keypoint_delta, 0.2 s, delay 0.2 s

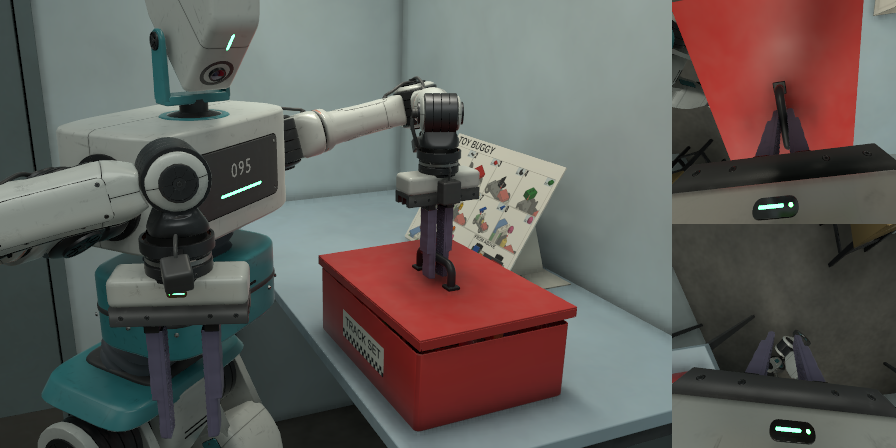R -151 410 624, 0 100 0, -100 0 -6, 36. L 163 428 1093, 1 100 0, 92 -1 39, 13. Base. Camera 1375, 0 30 95, 100 1 0

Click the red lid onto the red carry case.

R500500500 L498514500488499494512499504 B500500500
